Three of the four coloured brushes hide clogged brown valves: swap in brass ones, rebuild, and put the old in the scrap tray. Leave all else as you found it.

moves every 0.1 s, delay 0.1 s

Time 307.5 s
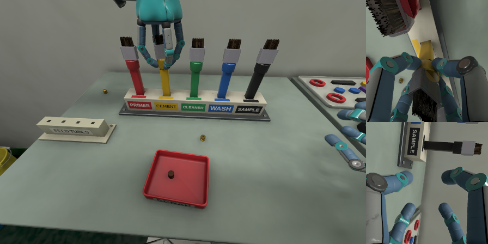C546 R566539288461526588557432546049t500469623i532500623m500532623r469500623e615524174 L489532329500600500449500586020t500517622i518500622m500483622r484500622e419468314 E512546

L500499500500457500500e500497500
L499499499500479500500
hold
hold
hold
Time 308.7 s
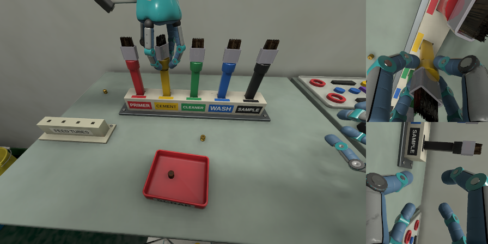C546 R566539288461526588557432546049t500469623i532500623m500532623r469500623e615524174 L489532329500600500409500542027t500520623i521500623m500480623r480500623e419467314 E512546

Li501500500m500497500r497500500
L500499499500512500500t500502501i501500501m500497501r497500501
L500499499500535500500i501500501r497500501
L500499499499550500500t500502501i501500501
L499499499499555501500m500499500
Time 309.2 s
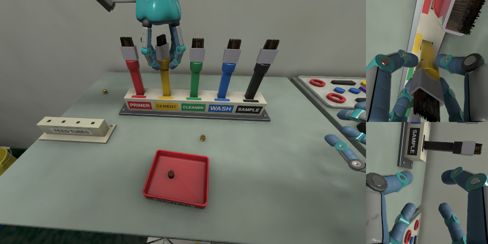C546 R566539288461526588557432546049t500469623i532500623m500532623r469500623e615524174 L489532329500600500422500562034t500523623i524500623m500476623r477500623e419467314 E512546

L499499499500556501500i501500500r499500500
L500498500500556500500
L500498500499556500500
L500499500499555500500
L500499499500555500500
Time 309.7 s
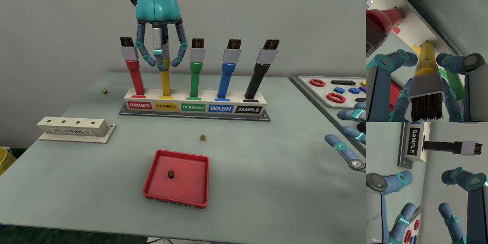C546 R566539288461526588557432546049t500469623i532500623m500532623r469500623e615524174 L489532329500600500514500599035t500524623i525500623m500476623r476500623e419467314 E512546

L500499499500556500500
L500498499500556500500
L500498500499556500500
L500499500499556501500
L500499499500556501500
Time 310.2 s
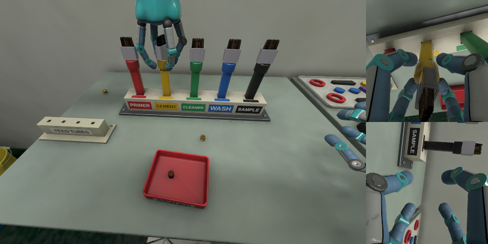C546 R566539288461526588557432546049t500469623i532500623m500532623r469500623e615524174 L489532329500600500593500538035t500524623i525500623m500476623r476500623e419467314 E512546

L500499499500555500500
L499498500499555500500
L499499500499555500500
L500499499500556500500e500497500
L500499499500556500500
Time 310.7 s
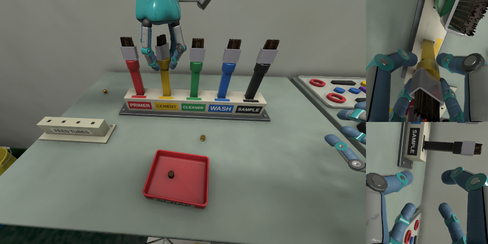C546 R566539288461526588557432546049t500469623i532500623m500532623r469500623e615524174 L489532329500600500580500440035t500524623i525500623m500476623r476500623e419467314 E512546

L500498499499556501500
L500499499499556501500
L500499500500555500500
L499499500500543500500
L499499499500521500500
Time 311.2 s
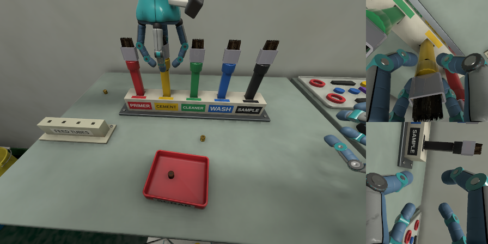C546 R566539288461526588557432546049t500469623i532500623m500532623r469500623e615524173 L489532329500600500487500401035t500524623i525500623m500476623r476500623e419466314 E512546

hold
hold
Lt500496500i496500500m500504500r504500500
L500499500500498500500t500495500m500505500r505500500
L500499500500497500500t500495500i496500500m500505500r505500500
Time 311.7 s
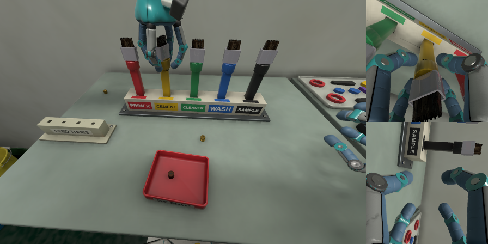C546 R566539288461526588557432546049t500469623i532500623m500532623r469500623e615524173 L489532329500600500469501405034t500524623i524500623m500476623r476500623e419466314 E512546

L500498499500493500500t500495500i496500500m500505500r505500500
L500498499500474500500t500495500i496500500m500505500r505500500
L500498499500455500500t500500499i495500500m500503500r503500500
L500499499500446500500t500488494i483500492m500517491r517500491
L500499500501445500500t500477485i469500478m500532477r532500477
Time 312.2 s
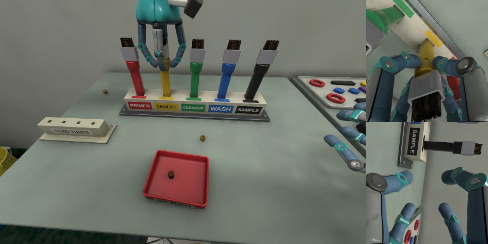C546 R566539288461526588557432546049t500469623i532500623m500532623r469500623e615524174 L489532329500600500507500400024t500519624i520500624m500481624r481500624e419466314 E512546

L500499500501444500500t500469478i460500465m500540464r541500464e500498500
L500498499501445499500i461500466
L500497499501444499500t500472480i462500468r539500466
L500498500501444500500m500540466
L500498500501445500500
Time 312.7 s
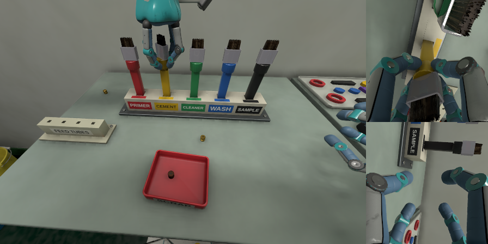C546 R566539288461526588557432546049t500469623i532500623m500532623r469500623e615524173 L489532329500600500590500456020t500515622i518500622m500482623r483500622e419466314 E512546

L500498499501444500500
L499498499501444499500
L500498500501444499500
L500498500501444499500
L500498499500444500500e500498500
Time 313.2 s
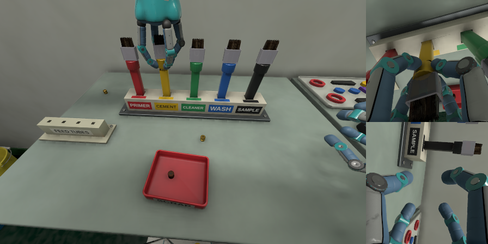C546 R566539288461526588557432546049t500469623i532500623m500532623r469500623e615524173 L489532329500600500584500555020t500515622i518500622m500482623r483500622e419467314 E512546

L500499499500444500500
L500499500501444500500
L500498500501444500500
L499498499501445500500
L500498499501444500500
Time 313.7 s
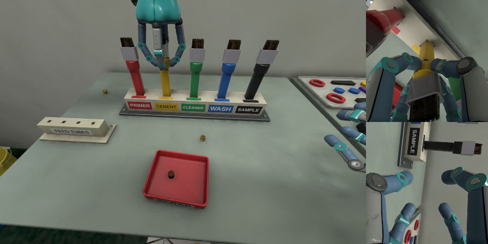C546 R566539288461526588557432546049t500469623i532500623m500532623r469500623e615524174 L489532329500600500495500600020t500515622i518500622m500482623r483500622e419467314 E512546

L500499499501444500500
L500499499501444500500t500474481i462499467m500540465r538499467
L499499499500448500500
L499499500500468500500e500498500
hold
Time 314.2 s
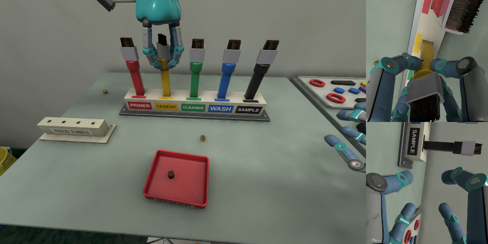C546 R566539288461526588557432546049t500469623i532500623m500532623r469500623e615524174 L489532329500600500412500548020t500515622i518500622m500482623r483500622e419468314 E512546

L500498499500498500500i462499467r538499467
Li462499467r538499467
Li462499467r538499467
Lt500479487i469499477m500533476r532499477
Lt500492496i488499494m500513494r512499494
Lt500501500i501500500m500499500r499500500
Lt500502500i502500500m500498500r498500500
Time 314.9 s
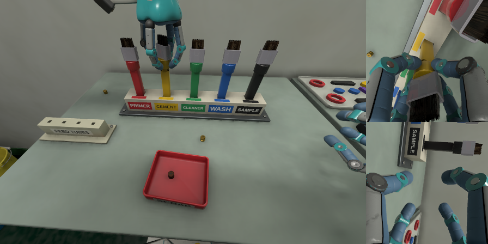C546 R566539288461526588557432546049t500469623i532500623m500532623r469500623e615524173 L489532329500600500408500538022t500516622i519500622m500481623r482500623e419467314 E512546

Lt500503500i502500500m500498500r498500500
Lt500503500i503500500m500497500r497500500
hold
Lm500497500r497500500
Lt500502500
Lt500503501i501500500r498500500
L500499500500504500500t500503501i501500500r498500500
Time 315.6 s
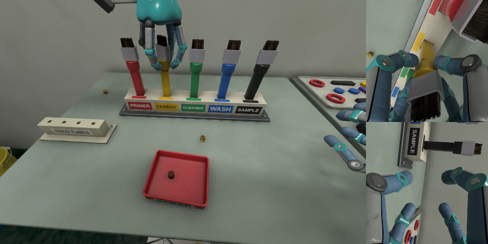C546 R566539288461526588557432546049t500469623i532500623m500532623r469500623e615524173 L489532329500600500408500538031t500521622i523500623m500476623r477500623e419467314 E512546

L500499500500523500500i501500500
L500499499500544500500
L499499499500554500500t500501500i501500500
L499498500500555500500
L500499500500555501500
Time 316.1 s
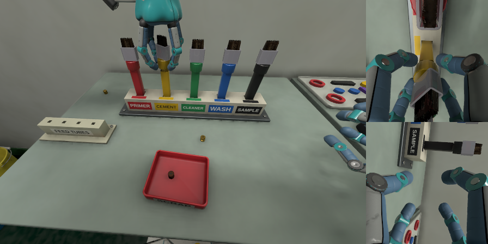C546 R566539288461526588557432546049t500469623i532500623m500532623r469500623e615524173 L489532329500600500441500581035t500524623i524500623m500476623r476500623e419467314 E512546

L500499499500556501500
L500499499499557500500
L500498500499555500500
L500498500500556500500
L500499499500555500500
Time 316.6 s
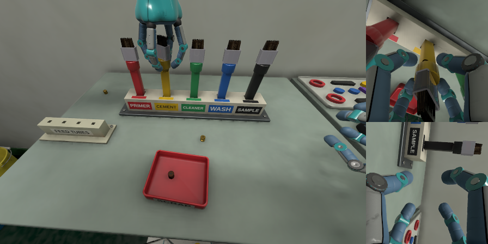C546 R566539288461526588557432546049t500469623i532500623m500532623r469500623e615524174 L489532329500600500540500592035t500524623i525500623m500476623r476500623e419467314 E512546

L500499499499556501500
L500499499499556501500
L500498499500556500500
L500498499500556500500
L499499500499556500500
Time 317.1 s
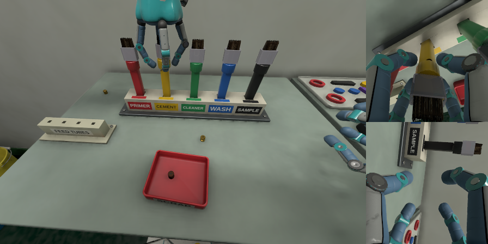C546 R566539288461526588557432546049t500469623i532500623m500532623r469500623e615524173 L489532329500600500599500512035t500524623i525500623m500476623r476500623e419467314 E512546

L500499500499556500500
L500499500499555500500
L500498499500556500500
L500498499500556500500
L500499499500552501500
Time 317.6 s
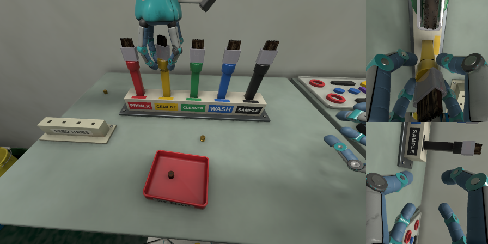C546 R566539288461526588557432546049t500469623i532500623m500532623r469500623e615524173 L489532329500600500560500420035t500524623i525500623m500476623r476500623e419467314 E512546

L500499500500533501500
hold
hold
hold
Lt500495500i496500500m500505500r504500500
L500499499500499500500
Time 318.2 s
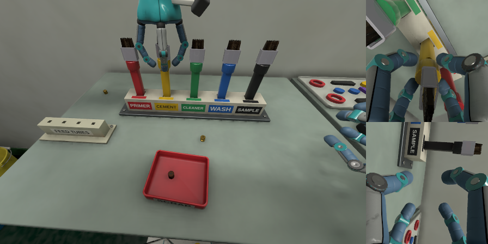C546 R566539288461526588557432546049t500469623i532500623m500532623r469500623e615524174 L489532329500600500515500401035t500524623i525500623m500476623r476500623e419467314 E512546

L500499499500497500500t500495500i496500500m500505500r504500500
L500499499500492500500t500495500i495500500m500505500r505500500e500497500
L500498499500474499500t500497500m500503500
L499498500500455499500t500500499i495500500m500501500r505500500
L499499500500446500500t500501499i495500500r500500499
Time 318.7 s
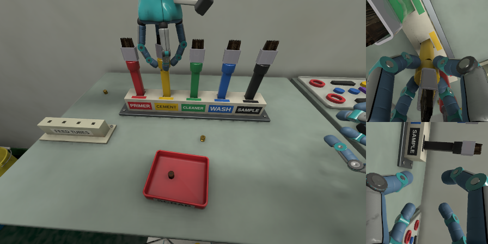C546 R566539288461526588557432546049t500469623i532500623m500532623r469500623e615524174 L489532329500600500533500406026t500519624i519500623m500480624r480500623e419466314 E512546

L499499500501445500500t500486494i484500492m500519491r517500492
L500499499501445500500t500474486i469500478m500534477r532500478
L500499499501444500500t500468477i461500464m500542463r542500464
L500498499501444499500t500470478i463500467
L500498499501444499500i464500469m500540465e499499500
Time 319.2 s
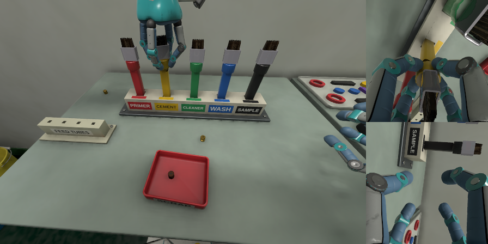C546 R566539288461526588557432546049t500469623i532500623m500532623r469500623e615524173 L489532329500600500598500479021t500517623i515500621m500482623r481500623e419467314 E512546

L500498499500444500500i465500471r542500464
L500499500500444500500
L500499500501444499500
L500499499501444499500
L500498499501444500500
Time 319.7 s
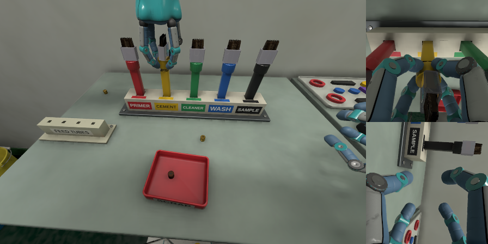C546 R566539288461526588557432546049t500469623i532500623m500532623r469500623e615524173 L489532329500600500567500574020t500516622i514500621m500482622r481500623e419467314 E512546

L500498499500445500500e500499500
L500498500500444500500
L499499500501444500500
L500499499501444500500
L500499499501446500500
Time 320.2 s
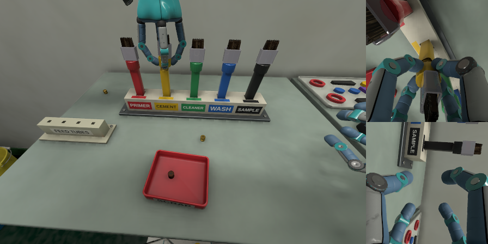C546 R566539288461526588557432546049t500469623i532500623m500532623r469500623e615524173 L489532329500600500470500595020t500516622i514500621m500482622r481500623e419467314 E512546

L500498499500451500500i465500472m499540466r542500463
L500498499500459499500m499540466
L500495500500475499500m499540465
L500490500t500472480i468499475m498538469r540499466
L500484499t500477486i475499484m498532478r535499475
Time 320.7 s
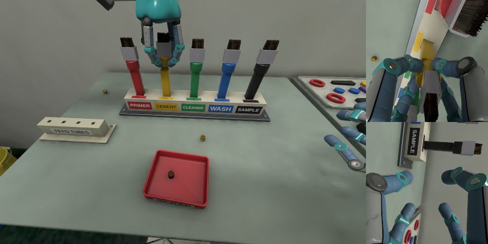C546 R566539288461526588557432546049t500469623i532500623m500532623r469500623e615524173 L489531329500600500411501545020t500516622i515500621m500482622r481500623e419467314 E512546

L500480499t499478486i475499485m498532479r534499476e499487500
L499479500i475499485m498532479r534499476e501486500
L499481499500500501500i475499484m498532478r534499476
L500487499i474499483m497532478r534499476
Li474499484m497532478r534499476
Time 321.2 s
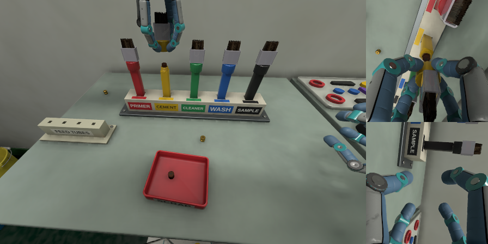C546 R566539288461526588557432546049t500469623i532500623m500532623r469500623e615524174 L489522329500600500410500545021t500517622i515500622m500482623r481500623e418462314 E512546

Li474499484m497532478r534499476
Li475499484m497532478r534499476
Lt499477486i475499484m497532478r534499476
Re508496503 Lt499477486i475499484m497532478r534499476
Re514492507 Lt499477486i475499484m497532478r534499475
Re516489508 Lt499477486i475499484m497532478r534499475
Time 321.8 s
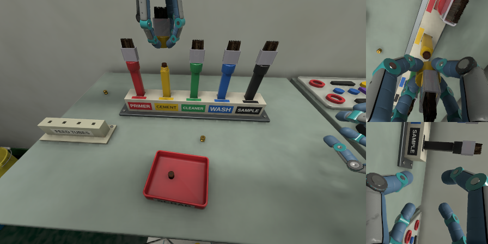C546 R566539288461526588557432546049t500469623i532500623m500532623r469500623e617523174 L489521329500600500410500545021t500517622i515500622m500482623r481500623e419461314 E512546

Re515488508 Lt499477486i475499484m497532478r534499475
Re514489508 Lt499477486i475498484m497532478r534499475
Re513489509 Lt499477486i475498484m497532478r534499475
Re512489509 Lt499477486i475498485m497532478r534499475
R500499500501500499500e512488510 Lt499477486i475498485m497532478r534499475
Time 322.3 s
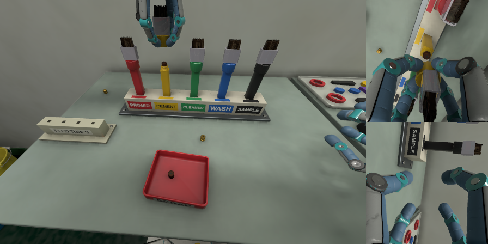C546 R566539288461526588558432546049t500469623i532500623m500532623r469500623e624517179 L489521329500600500410500545021t500517622i515500622m500482623r481500623e418461314 E512546

Re512488511 Lt499477486i475498485m497532478r535499475
R500499500500500500500t500498500i502500500m500502500r498500500e512489511 L500499500t499477486i475498485m496532478r535499475
R491498503t500491500i509500500m500509500r491500500e507498515 L496500508500501500500t499477486i475498485m496532478r535499475
R478498507e498510521 L492500519500503500500t499477486i475498485m496532478r535499475
R464499512e489523529 L488504527500509500500t499477486i476498485m496532478r535498475
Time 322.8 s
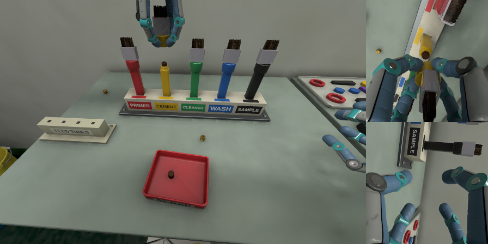C546 R565539288461526588557432545054t500466623i534500623m500534623r466500623e630512185 L488521331500600500411500545021t500517622i515500622m500482623r481500623e418461314 E512546

R454499515i503500500e481532535 L487508529500515500500t499477486i476498485m496532478r535498475
R449499516e474536539 L488514528500518500500t499477486i476498485m496532478r535498475
R447499517t500499500e468535540 L490518526500519500500t499477485i476498485m496532477r535498474
R447499517e463532538 L491524522500520500500t499477485i476498485m496532477r535498474
R447499516e459528535 L492527518500520500500t499477485i476498485m496532477r535498474
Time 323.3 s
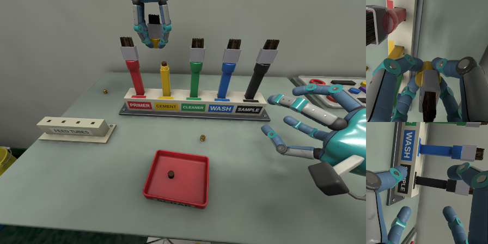C546 R541539296461526589557432545067t500460623i540500623m500540623r460500623e618528204 L482527346500600500426500567021t500517622i515500622m500482623r481500623e418465314 E512546

R447499516e456524533 L494529514500519500500t499477486i476498486m496532478r535498474
R447499517e453520531 L495531511501519500500t499477486i476498486m496532478r535498474
R447499517500503500500e445519526 L496533508501520500500t499477486i476498486m496532478r535498474
R448500518500508500500e435518519 L497533506500520500500t499477486i476498486m496532478r535498474
R451500521500511500500e431513516 L498533504500519500500t499477486i476498486m496532478r535498474
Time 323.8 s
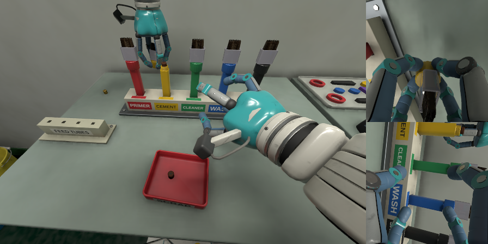C546 R512539306463526589558432544067t500459623i540500623m500540623r460500623e592541221 L479545353500600500455500589021t500517622i515500622m500482623r481500623e420475314 E512546

R454501524500512500500e431505516 L499533502500519500500t499477486i476498486m496532478r535498474
R464501524500511500500 L499528501500516500500t499477486i476498486m496533478r535498474
R475501521500508500500 L500523501500512500500t499477486i477498486m496533478r535498474
R485500517500506500500e478493516 L500517500500507500500t499477485i477498486m496533477r535498473
R492499514500505500500e490492521 L500512499t499477485i477498486m496533477r535498473
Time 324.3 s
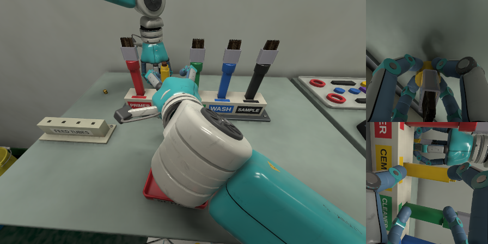C546 R492540318481525595566431532067t500459623i540500623m500540623r460500623e561543228 L479561355500600500484500599021t500517622i515500622m500482623r481500623e425484312 E512546

R496498509e497494515 L500506499501501500500t499477485i477498486m496533477r535498473
L500501499t499477485i477498486m496533477r535498473
Lt499476484i475498484m496534475r537498472
R500499499 Lt499475484i474498484m496535475r537498471
Lt499475483i473498483m496536474r538498470
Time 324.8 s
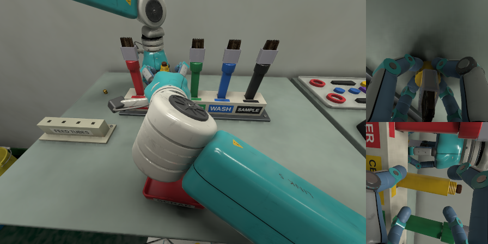C546 R489540323485526596567431529067t500459623i540500623m500540623r460500623e558541234 L478565355500600500487500599021t500517622i516500622m500482623r481500622e426486312 E512546

Re504498506 Lt499474482i473498482m496536472r538498468
R500498500e508495513 Lt499474482i472498482m496537472r539498468
R501498500t500501500i499500500m500499500r501500500e510493517 Lt499474482i473498482m497537472r538498469
R499499502t500505500i495500500m500495500r505500500e506494514 Lt500487493i486499493m498520490r521499489
R498501505e500495509 Lt500501500i500500501m500500501r501500500
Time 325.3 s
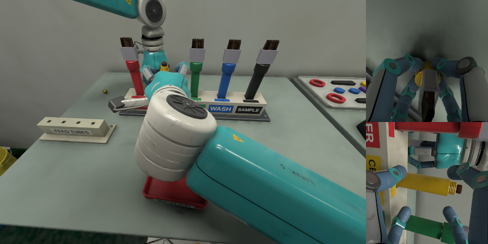C546 R489540323485526596567432529067t500460623i540500623m500540623r460500623e561539239 L478565355500600500487500599021t500517622i515500622m500482623r481500622e426486312 E512546

R497502507t500505500i495500500m500495500r505500500e496497506 Lt500502500i501500500m500499500r499500500
R497502508t500506500i495500500m500495500r505500500e495497505 Lt500502500i503500500m500497500r498500500
R498502508t500506500i495500500m500495500r505500500e496497504 Lt500503499i503500499m500497499r497500499
R499500506t500506500i495500500m500494500r505500500e497498504 Lt500507500i509500500m500492500r493500500
R499500503t500506500i495500500m500495500r505500500e498499503 L500492499t500507500m500493500r493500500
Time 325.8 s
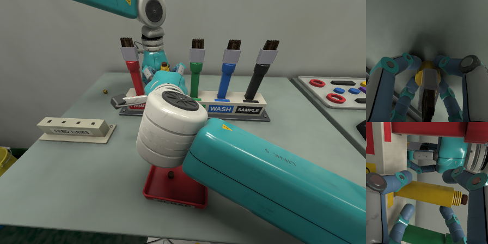C546 R488542327485526595567431529050t500469623i533500623m500533623r467500623e560537242 L478565355500600500487500599029t500521622i519500623m500479623r478500623e426486312 E512546

Rt500506500i495500500m500494500r504500500 L500480499r496500500
Rt500506500i495500500m500494500r504500500 L500468499500505500500r499500500
Rt500506500i495500500m500494500r504500500 L500460498500512500500i502500500m500499500
Rt500506500i495500500m500494500r504500500 L501457497499517500500
Rt500501499i495500500m500497499r504500500 L501457497499519500500
